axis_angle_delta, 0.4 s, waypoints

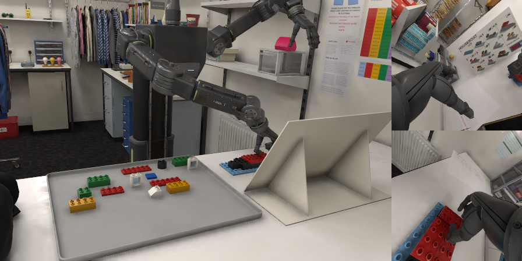R 561 90 44, 0 -2 -100, 17 99 -2, 20, tips 14 16 90, 14 62 91, 5 36 62, -8 33 56, -18 33 50. L 499 298 424, 0 0 -100, -100 0 0, 81, tips 13 10 103, 18 -89 104, 3 -89 105, -11 -90 102, -24 -88 86. Base. Camera 1326 -808 471, -76 58 -29, 59 81 5

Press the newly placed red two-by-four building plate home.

right position: -0.3 0.0 -0.1; rotation: 0.02 0.00 -1.00 26.4; gripper: 1.4; thumb: 0.0 0.4 0.0; index: 0.0 -0.5 0.0; middle: 0.0 0.0 0.0; ring: 0.0 0.0 -0.1; little: 0.0 0.0 0.0
left position: 0.0 0.1 0.0; rotation: 0.68 -0.69 0.25 0.1
base: 0.0 0.0 0.0
